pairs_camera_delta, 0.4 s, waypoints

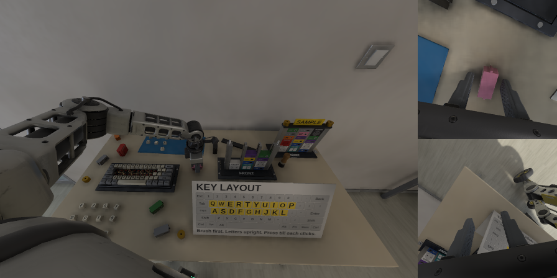R 443 181 239, 0 71 71, -64 55 -55, 44. L -54 121 637, 0 71 71, 14 70 -70, 44. Base. Head 19 45. Camera 557, 0 -71 -71

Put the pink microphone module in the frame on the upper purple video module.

R: rotation rx=+0.1 ry=-0.5 rz=+0.1 | L: position x=+0 y=+0 z=+0 rotation rx=+0.0 ry=+0.7 rz=+0.0 grip=-44 | base forward=+0 left=+0 turn_left=+0.0 | head pan=-0.3 tilt=+0.0
